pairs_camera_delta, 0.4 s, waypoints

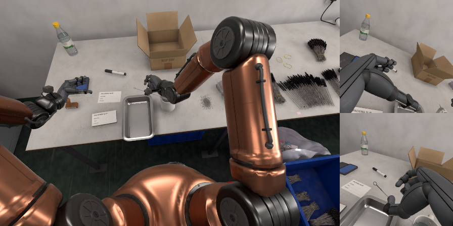R -114 -112 773, -66 33 67, -8 -93 37, 14, tips 14 21 90, 14 58 92, 5 36 62, -8 34 55. L -337 -114 696, 85 -23 48, 50 65 -57, 81, tips 13 10 103, 18 -89 104, 3 -89 105, -11 -90 102. Camera 809, 0 -50 -87

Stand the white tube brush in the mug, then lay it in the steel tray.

R: position x=-24 y=+6 z=+28 rotation rx=-0.3 ry=+1.9 rz=+0.5 thumb thumb_x=+0 thumb_y=+0 thumb_z=+0 index index_x=+0 index_y=+0 index_z=+0 middle middle_x=+0 middle_y=+0 middle_z=-1 ring ring_x=+0 ring_y=+0 ring_z=+0 | L: position x=+0 y=+0 z=+0
